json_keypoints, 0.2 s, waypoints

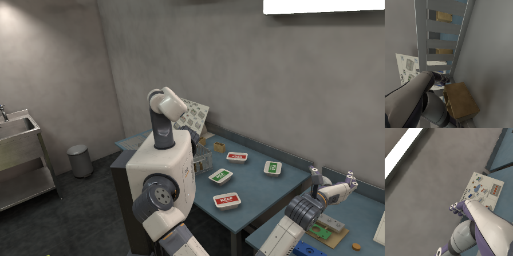R 613 -32 484, 3 100 6, 99 -3 -13, 96, tips 15 -12 123, 21 106 124, 4 106 125, -13 107 122, -28 104 102. L -211 894 62, -44 53 -72, -77 -64 0, 96, tips 15 11 124, 24 -104 125, 7 -105 125, -10 -41 64, -22 -39 58. Base. Camera 376 -849 1013, -22 89 -41, 97 21 -9
{"right": {"points": [609.2, -151.8, 476.9, 555.9, -30.5, 491.6, 670.9, -33.6, 476.2], "thumb": [14.9, -12.0, 123.1], "index": [21.1, 105.6, 124.2], "middle": [3.9, 106.3, 125.3], "ring": [-12.6, 106.7, 121.6], "little": [-28.1, 104.4, 102.2]}, "left": {"points": [-158.5, 830.3, 149.2, -255.8, 857.2, 62.2, -166.5, 931.1, 62.4], "thumb": [15.0, 10.6, 123.5], "index": [24.1, -104.1, 124.8], "middle": [6.6, -104.6, 125.2], "ring": [-9.9, -40.8, 64.2], "little": [-21.7, -39.2, 57.7]}, "base": [0.0, 0.0, 0.000]}

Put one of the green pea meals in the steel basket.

{"left": {"points": [-157.2, 831.1, 149.4, -254.2, 858.2, 62.4, -165.3, 931.8, 62.7], "thumb": [15.1, 10.6, 123.6], "index": [24.0, -103.4, 125.4], "ring": [-9.9, -39.9, 65.9], "little": [-21.6, -39.2, 59.1]}}
